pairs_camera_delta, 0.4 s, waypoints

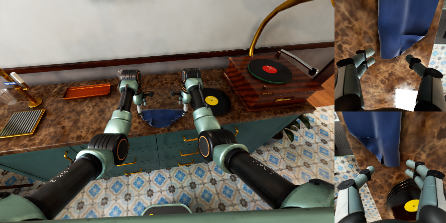R 91 -20 789, -7 59 80, -4 -81 59, 70, tips 0 -44 146, 12 43 146, -12 43 147. L -142 -12 785, 7 59 80, 4 80 -59, 69, tips 0 44 146, 12 -42 147, -12 -43 147. Base. Camera 1559, 0 -63 -78

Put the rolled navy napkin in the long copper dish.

R: position x=-13 y=+22 z=+29 rotation rx=-0.1 ry=+0.7 rz=-0.5 grip=+1 thumb thumb_x=+0 thumb_y=+0 thumb_z=+0 index index_x=+0 index_y=+0 index_z=+0 middle middle_x=+0 middle_y=+0 middle_z=+0 | L: position x=+8 y=+20 z=+29 rotation rx=-0.2 ry=-0.7 rz=+0.5 grip=+1 thumb thumb_x=+0 thumb_y=+0 thumb_z=+0 index index_x=+0 index_y=+0 index_z=+0 middle middle_x=+0 middle_y=+0 middle_z=+0 | base forward=+0 left=+0 turn_left=+0.0
